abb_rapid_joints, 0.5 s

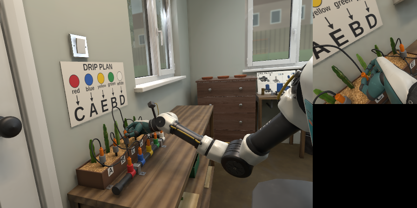R joints 41 22 86 36 -45 57, 732 -315 120, 60 67 -43, 77 -64 6, 2, tips 19 35 106, 19 58 108, 7 45 63, -10 43 56, -22 42 50. Torso joints 188. Base. Camera 191 327 409, 48 -86 -18, -88 -47 -8
MoveAbsJ [41.2,21.6,85.5,35.8,-45.1,56.5], vmax, fine, tool0;
g_MoveTo 2.0;
Set_thumb [18.6,34.6,106.5];
Set_index [18.6,57.7,108.4];
Set_middle [6.7,45.5,62.7];
Set_ring [-9.9,43.0,55.7];
Set_little [-21.9,42.2,50.3];
Set_torso [187.6];
Set_base [0.0,0.0,0.0];

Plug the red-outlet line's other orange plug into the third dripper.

MoveAbsJ [37.7,20.2,82.5,37.9,-31.9,44.0], vmax, fine, tool0;
g_MoveTo 0.0;
Set_thumb [21.9,60.9,88.2];
Set_index [24.4,32.9,88.6];
Set_middle [6.7,45.4,62.3];
Set_ring [-10.0,42.8,55.5];
Set_little [-21.4,42.3,50.5];
Set_base [0.0,0.1,0.0];
